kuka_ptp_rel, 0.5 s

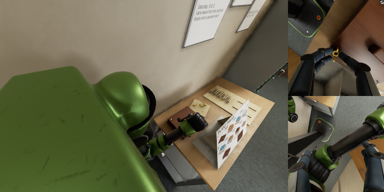R joints 23 83 133 -20 108 18, 236 -245 1355, 1 0 -100, 60 -80 1, 126, tips 0 -75 146, 12 74 147, -12 74 147. L joints -6 1 130 -26 -102 -143, 459 220 887, -1 -7 -100, 74 68 -6, 14, tips 0 15 146, 12 -15 146, -12 -17 146. Torso joints 548. Base. Head 66 46. Camera 67 74 1555, 28 64 -72, 91 -41 0

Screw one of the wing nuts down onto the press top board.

R: PTP_REL {A1 -0.06, A2 -0.03, A3 -0.02, A4 -0.04, A5 0.06, A6 0.02}
L: PTP_REL {A1 -3.60, A2 -0.72, A3 1.00, A4 -1.00, A5 -0.16, A6 3.63}
L: GRIP(42.8)
L: SET_thumb({thumb_x 0.0, thumb_y 16.3, thumb_z -0.6})
L: SET_index({index_x 0.0, index_y -11.2, index_z -0.1})
L: SET_middle({middle_x 0.0, middle_y -9.6, middle_z 0.1})
